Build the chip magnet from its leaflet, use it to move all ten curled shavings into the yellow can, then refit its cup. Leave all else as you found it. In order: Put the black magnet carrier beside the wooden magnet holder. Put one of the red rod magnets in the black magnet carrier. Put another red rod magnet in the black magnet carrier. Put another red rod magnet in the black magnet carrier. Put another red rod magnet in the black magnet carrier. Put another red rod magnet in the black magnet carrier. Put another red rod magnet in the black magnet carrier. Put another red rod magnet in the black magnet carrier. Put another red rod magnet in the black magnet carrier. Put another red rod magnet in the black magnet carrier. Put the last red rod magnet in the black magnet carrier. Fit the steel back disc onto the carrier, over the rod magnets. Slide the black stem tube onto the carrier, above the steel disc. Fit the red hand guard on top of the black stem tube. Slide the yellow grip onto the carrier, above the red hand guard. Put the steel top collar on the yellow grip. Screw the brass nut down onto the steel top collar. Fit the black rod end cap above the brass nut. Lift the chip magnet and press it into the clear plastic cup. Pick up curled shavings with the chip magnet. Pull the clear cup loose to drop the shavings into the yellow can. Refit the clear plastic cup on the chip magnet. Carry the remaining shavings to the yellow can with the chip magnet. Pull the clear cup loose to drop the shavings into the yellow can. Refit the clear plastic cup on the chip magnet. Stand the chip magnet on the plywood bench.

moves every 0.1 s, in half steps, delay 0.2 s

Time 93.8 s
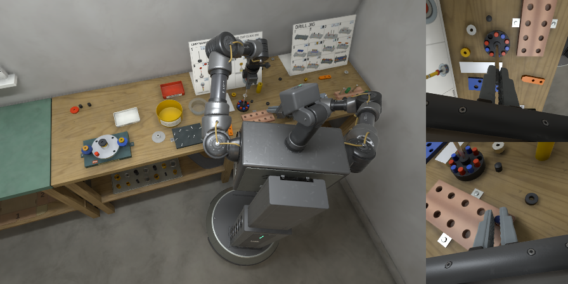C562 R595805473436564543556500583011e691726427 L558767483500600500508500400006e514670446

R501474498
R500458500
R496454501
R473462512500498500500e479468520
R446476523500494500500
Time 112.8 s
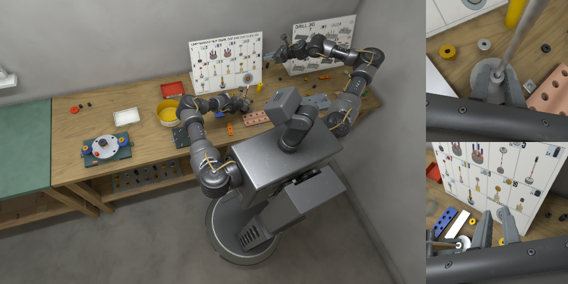C562 R582747521436564543556500583016e679693458 L560801484542564564583500445022e481724412

hold
hold
hold
hold
L500500500500500500514
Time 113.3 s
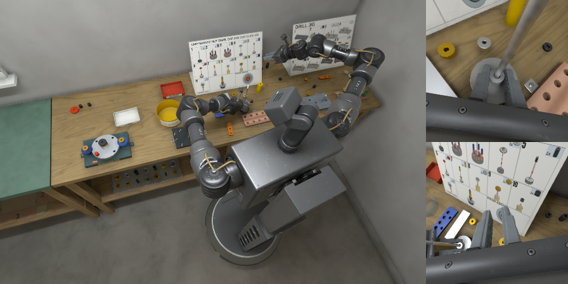C562 R582747521436564543556500583016e679693458 L560802484542564564583500445022e482726412

hold
hold
hold
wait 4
R502502501500502500504 L499498497500500500510
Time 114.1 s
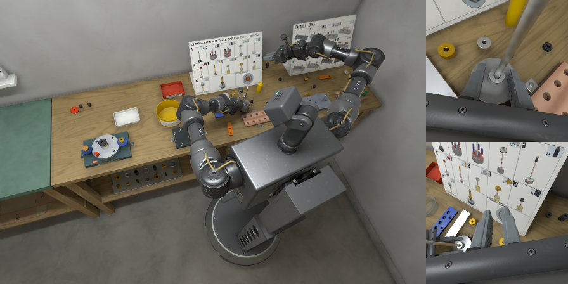C562 R582747521436564543556500583016e679693458 L560802484542564564583500445036e482726412

R516516509500506500500 L491494489
R533536521500512500510 L483490476
R556558535500520500500 L472482457e455476490
R569572545500526500506 L461476443e444468486
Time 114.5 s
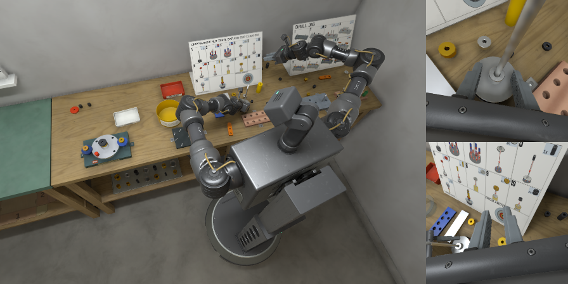C562 R584749522438564544558500581025e679693458 L559801483542564564583500445046e481725412

R576582552500530500500 L450468440500498500500
R573584555501530498507 L439464441500496500506
R561582559501530498500 L422452456500490500500
R550582567500530500506e472528521 L405444467500482500511
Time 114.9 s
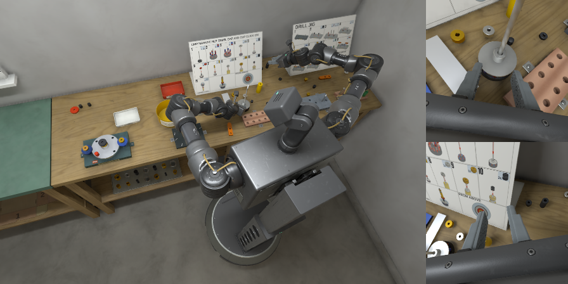C562 R597763531446564554571500571038e682699456 L551796473542564564584500445046e471720409

R532582576502532501500 L394438476498478499500
R522582583502530501506 L391436480498478499504
R512584588500530500500 L388436481500476500500e431436453
R507580588500530500504 L391438480500476500505
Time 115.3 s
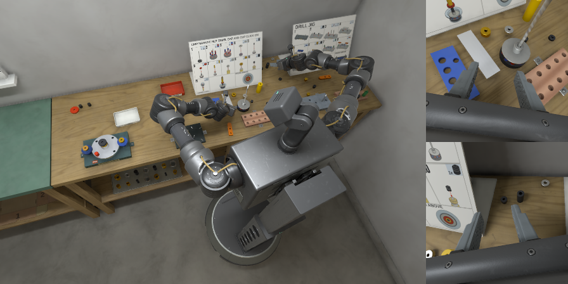C562 R606779544458564564583500555050e678705460 L533786466534564569589500455061e456712403

R503568577500526500500 L391436480499476502500
R502552559502520501500 L391434480500478500505
R500528532502512501500 L392436478500478500500
L390436475500476500504e451436432
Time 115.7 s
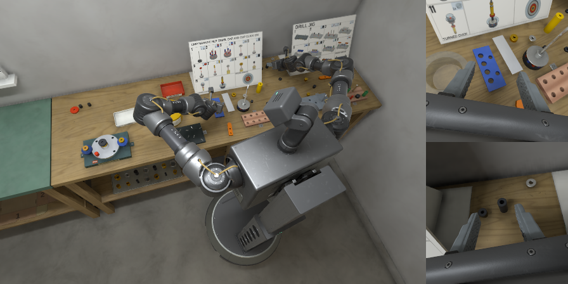C562 R608794560470565570592500540055e663715467 L513774462523564573595500469071e443700392

L392436476499476502500
L392436478499476502505
L392436478500476500500
L391436480500478500505
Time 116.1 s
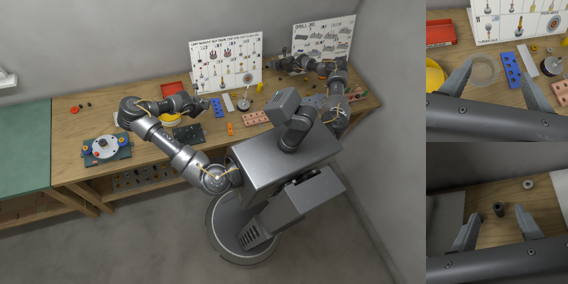C562 R608796562472564572593500536055e658718469 L492762458512564576599500484080e434689380

L392438478500478500500e471452421
L392438476500476500504
L392436476500476500500
L392436476497476501505
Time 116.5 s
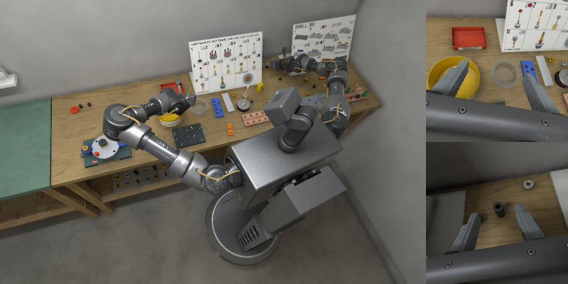C562 R607796562472564572593500536055e658718469 L471750453501564577600500499089e426680365

L390436477497476501500
L392436476500476500504e490474434
L390436475500476500500e492478434
L391436473500478500505e494482439
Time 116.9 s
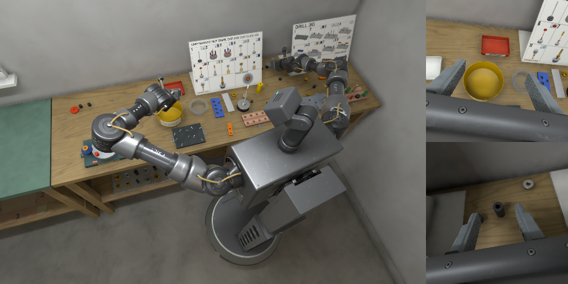C562 R608796562472564572593500536055e658718469 L451737449489565576599500514098e423674350

L390436475499478502500e496486448
L392438476499478502505e498486455
L394438476500476500500e500486462
L397440475500476500500e502486469
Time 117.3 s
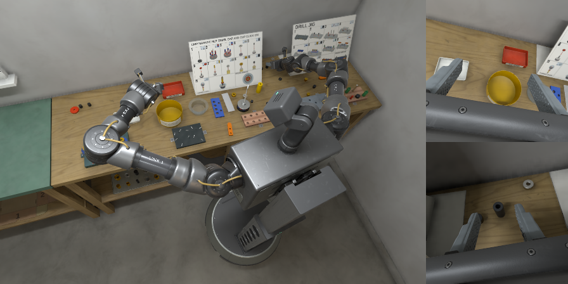C562 R608796562472564572593500536055e658718469 L430725444478564573596500529108e421671338

L411446478500480500500
L430458482499484502500
L461476492
hold
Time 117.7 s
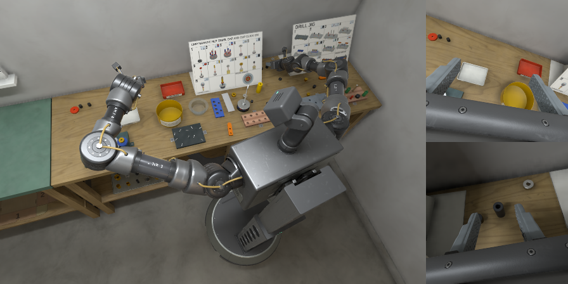C562 R608796562472564572593500536055e658718469 L412714440469565570591500542108e421668332

hold
L500500500
hold
R498502508500500500492
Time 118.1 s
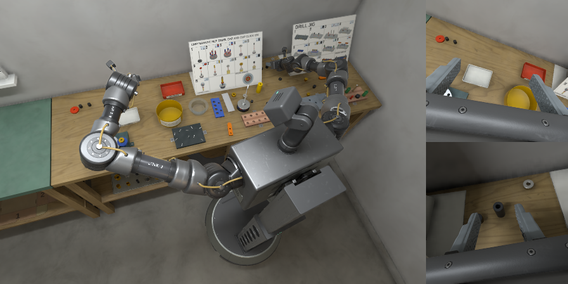C562 R608796562472564571593500536055e658718469 L408712439466565568590500544108e421668331

R491506522
R487512534500500500485
R486514536
R491514529500500500497
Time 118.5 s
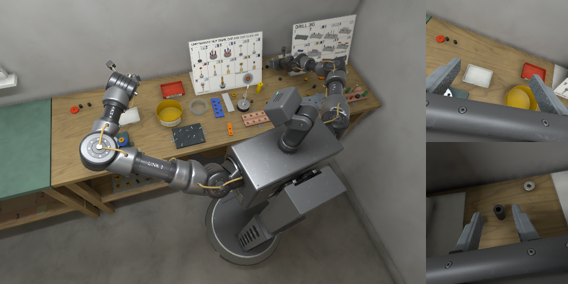C562 R607797565472564571593500536040e656719469 L408712439466564569590500544108e421668331

R493516517
R498518508501500498496
R499518502
R502518501500500500497
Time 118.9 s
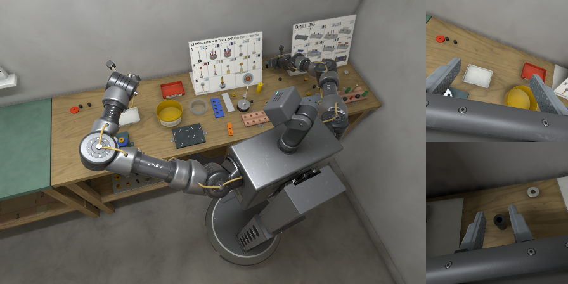C562 R605800570472564571593500536032e648723471 L408712439466564568590500544108e421668331

R500520500
R500514500
R500508500
hold
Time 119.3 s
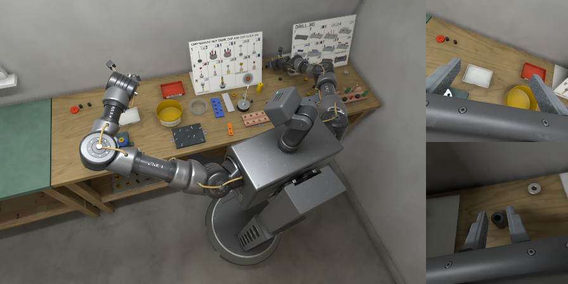C562 R605804570472564571593500536030e646726471 L408712439466564568590500544108e421668331

hold
R501500498500500500471
hold
hold
hold
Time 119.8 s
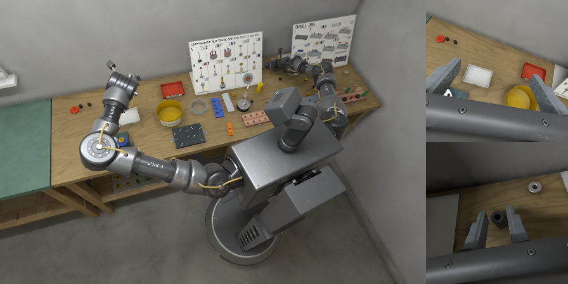C562 R605804570472564571593500536030e646727471 L408712439466564568590500544108e421668331

hold
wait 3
R502476501
R501454498
R498438480500494500500
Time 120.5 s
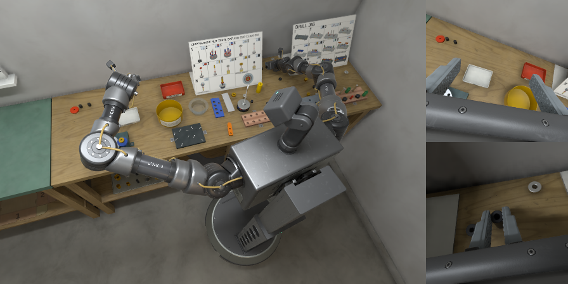C562 R605804570472564571593500536018e646727471 L408712439466564568590500544108e421668331

R493440456500484500500
R492442428500474500500
R488442406500466500500e591442472
R486444393500462500500
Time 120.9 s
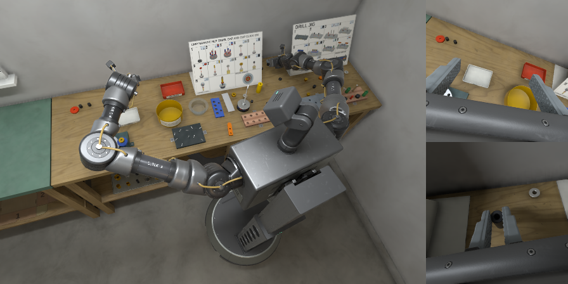C562 R604793565468564570591500542018e654719470 L408712439466565568590500544108e421668331

R486446388500462500500
R484446388497462501500
R483446389497460501500
R480446391500460500500
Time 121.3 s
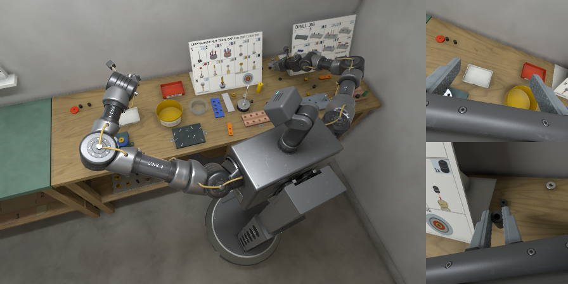C562 R602783545453564561579499561018e671709464 L408712439466564569590500544108e421668331

R474448393500460500500
R462446395500460500500
R453446399498460499500
R445446403498462499500e514474488 L500500500
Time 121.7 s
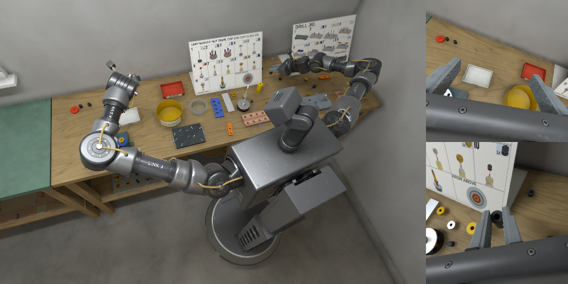C562 R598773524440564547561499579018e684704455 L408712439466564569590500544108e421668331

R438444405499462502500e504472495
R436444406499460502500
R436448406500460500500
R434444405500460500500
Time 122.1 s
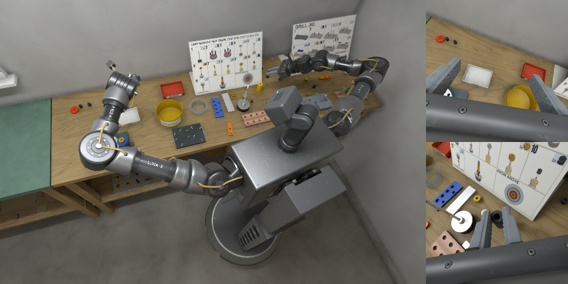C562 R587762506430564531540499592018e687700452 L408712439466565568590500544108e421667331

R436448410498464499500
R445454422498468499500
R459466438498474499500
R476480465
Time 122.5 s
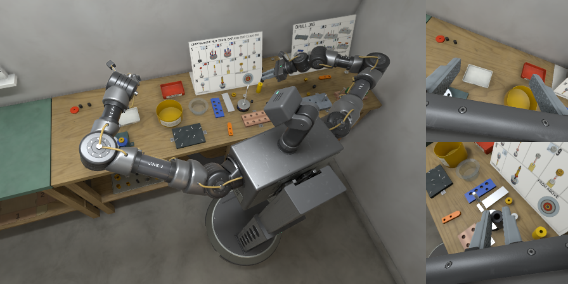C562 R575752488424564512516500599018e685695454 L408712439466564568590500544108e421667331

R492492487500494500500
hold
hold
hold
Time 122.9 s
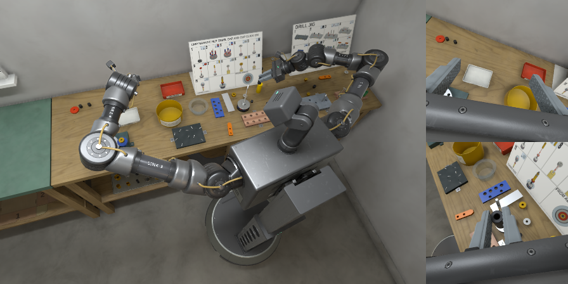C562 R571749482424565505507500600018e682693456 L408712439466564568590500544108e421667331

R479500501
R458502501e463486524
R442502503
R442502503
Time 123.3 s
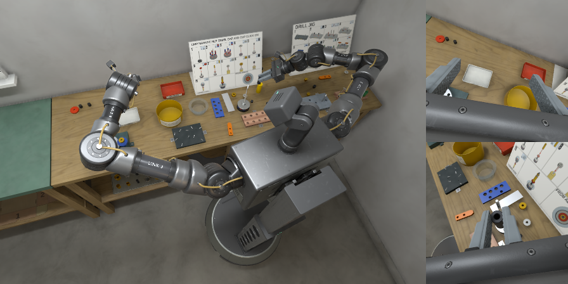C562 R569749482424565505507500600018e681693456 L408712439466564569590501544108e421667331

R451502501
R464504501
R483504501
R494506500
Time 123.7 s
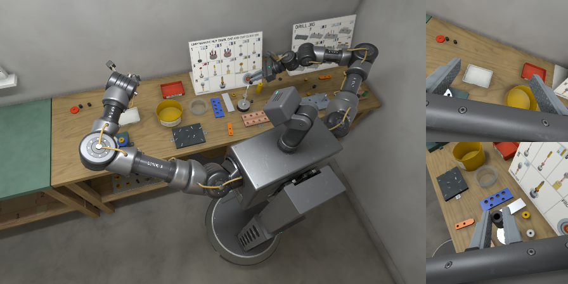C562 R559749482424565505507500600018e672690462 L408712439466565568590500544108e421668331

R500506500
R500508500
R500508500
R500508500
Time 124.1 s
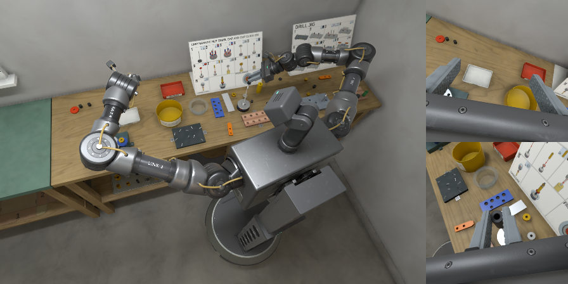C562 R557750483424565505507500600018e670691463 L408712439466564568590500544108e421668331

R500508500
R500508500
R501506498
hold
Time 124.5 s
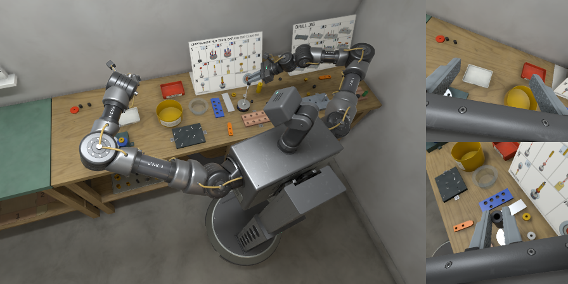C562 R557752483424565505507500600018e669692463 L408712439466564568590500544108e421668331

hold
hold
R500524500
R500548500
R502564501
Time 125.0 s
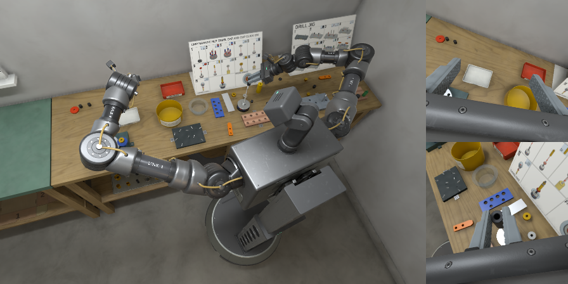C562 R557753482424565505507500600018e669692463 L408712439466564568590500544108e421668331

R502564501e494532506
R500562500e491526508
R500562500
R500562500
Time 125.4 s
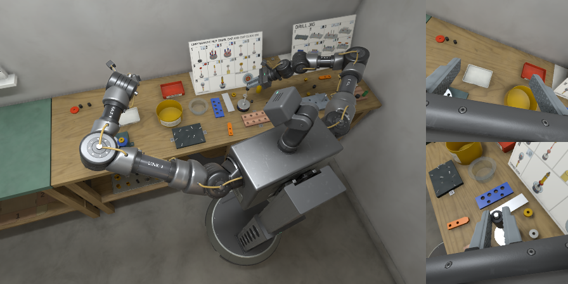C562 R557764482424564505507500600018e668698465 L408712439466565568590500544108e421668331

R502566501
R502564501
R500562500
R500562500
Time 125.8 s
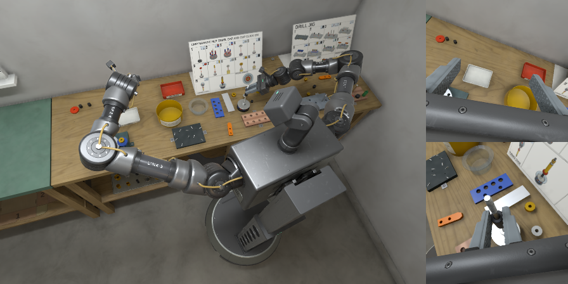C562 R557776483424565505507500600018e666704466 L408712439466565568590500544108e421667331

R500560500
R502544501
R501528498
R500516500
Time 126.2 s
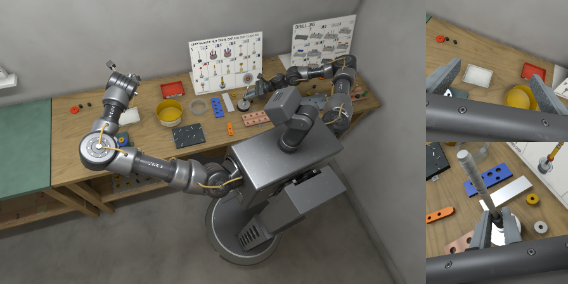C562 R557788483424565505507500600018e664711467 L408712439466564568590500544108e421667331

R501512498
R500508500
Re495498503
R500500500
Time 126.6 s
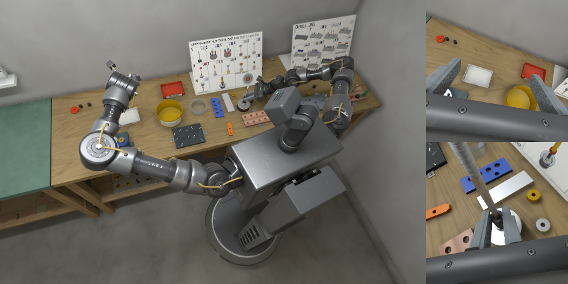C562 R558792483424565505507500600018e663714467 L408712439466564568590500544108e421667331

hold
hold
R500500500500500500514
hold
hold
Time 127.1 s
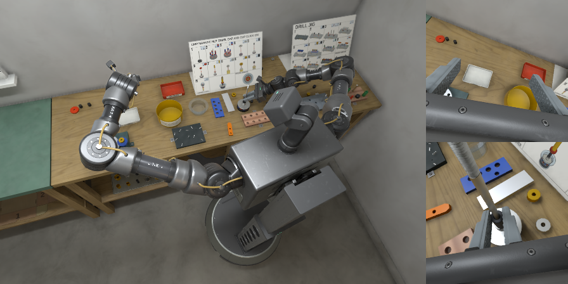C562 R557792483424565505507500600018e663713467 L408712439466564568590500544108e421668331

hold
hold
hold
R507496498500500500510
R520492498
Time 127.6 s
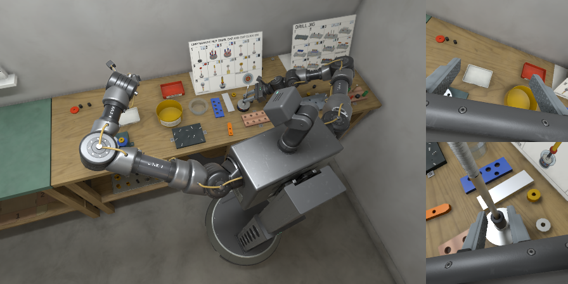C562 R557792483424565505507500600032e663713467 L408712439466564568590500544108e421668331

R537484497
R556474497
R568466505500504500500
R572460517500508500500
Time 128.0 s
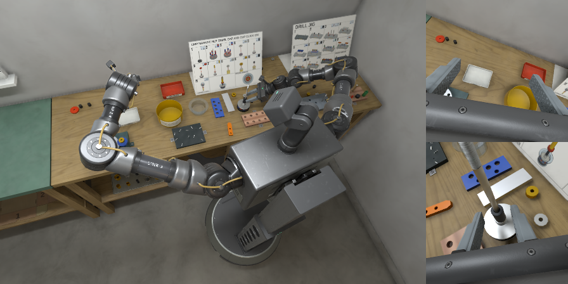C562 R562790482424565505507500600042e666712466 L408712439466565568590500544108e421668331

R569456539500516500506
R566450561500522500500e553474465
R565448578500528500509e546474469
R564446582500530500500e539474470
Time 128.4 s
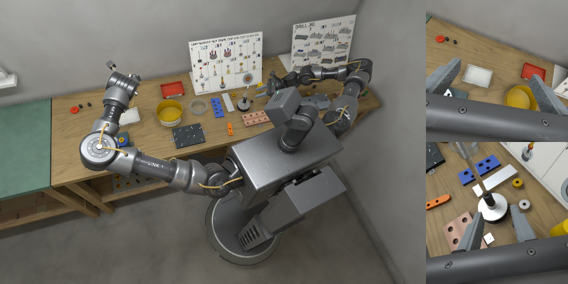C562 R575782487424564511514500599043e678708459 L408712439466564569590500544108e421668331

R566448582500530500504e536480472
R566446582500530500500e531480474
R567446580500530500503
R565446580500530500500
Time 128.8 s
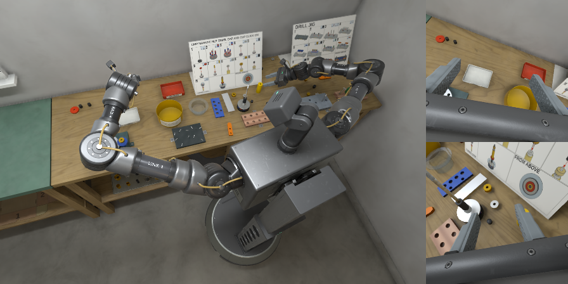C562 R588772502428564525533500594055e686704453 L408712439466564569590500544108e421668331

R558450573500528500500
R550460560500524500500
R533472540500516500500
R517488520
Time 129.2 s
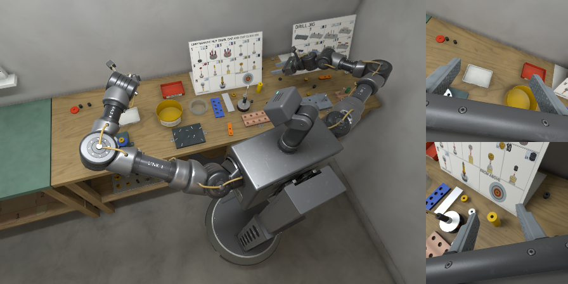C562 R600762517434564538550500587058e690701449 L408712439466564568590500544108e421668331

R504496506500502500503
hold
hold
hold
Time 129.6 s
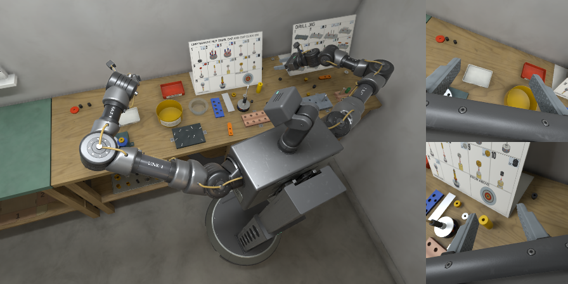C562 R603760521436564541554500584061e691700449 L408712439466564568590500544108e421668331

hold
B500500502
B500500508
B500500517
B500500526
R496498499 L497500497 B500500534
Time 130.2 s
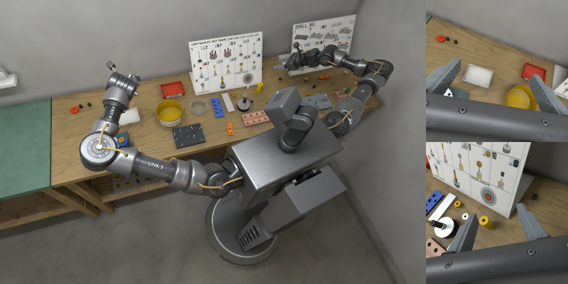C562 R602760521435564541554500584061e690700449 L408712438466564568589501545108e421668330

L497500497 B500500542
R496500499 L497500497 B500500551
R496500499 B500500557
L499500496 B500500564
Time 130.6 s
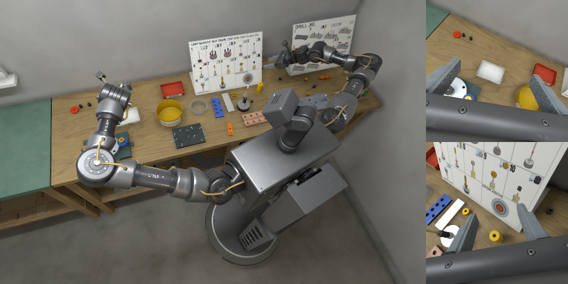C562 R584760523432564535546500589061e679700460 L399712422459565565585501553108e423668316

R498498499 B500500569
B500500575
R498498499 L499500497 B500500578
B500500581
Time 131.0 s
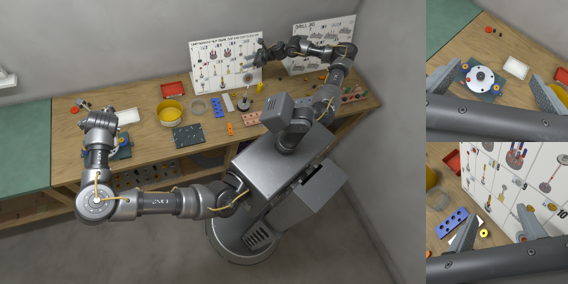C562 R550760521427564522529500596061e655700477 L386712388448565556574501567108e429668288

L501500498500498500500 B500500585
B500500587
B500500586
B500500586
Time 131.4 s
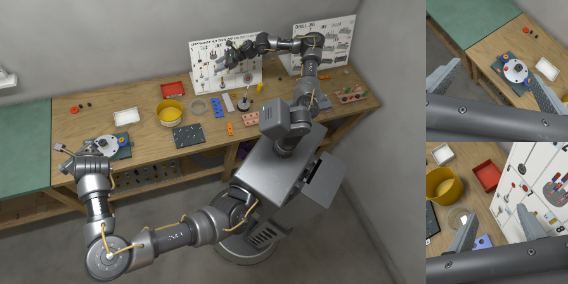C562 R508760511423564504506500600061e620700492 L379712343437565543556500583108e444668256

B500500584
B500500583
B500500580
B500500576
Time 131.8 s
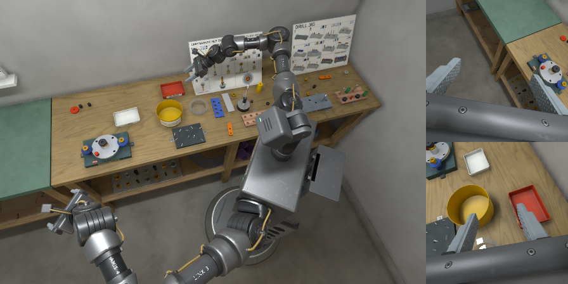C562 R467760489425564485481500598061e580700498 L384712295428565525534500594108e468668226

B500500571
B500500564
L499498502 B500500559
B500500551
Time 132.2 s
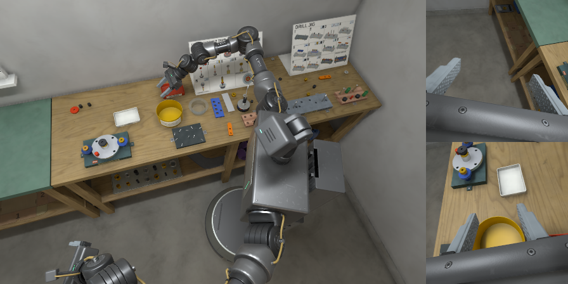C562 R436760461430564469460500592061e545700496 L397712254424565509512500599108e495668205

R501500503 L499500504 B500500543
B500500536
R503500503 B500500527
B500500519
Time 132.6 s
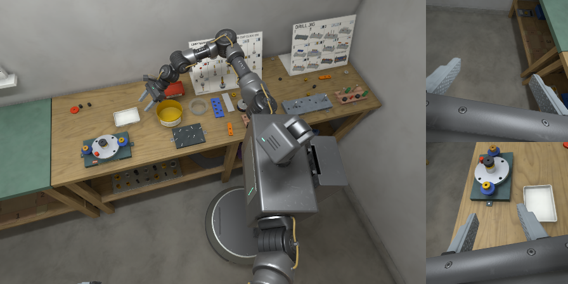C562 R418760439435564459446500584061e521700489 L412712227424564497497500600108e516668195

L499498502500502500500 B500500510
R501500504 L499498504 B503500503
B511500500
B523500499
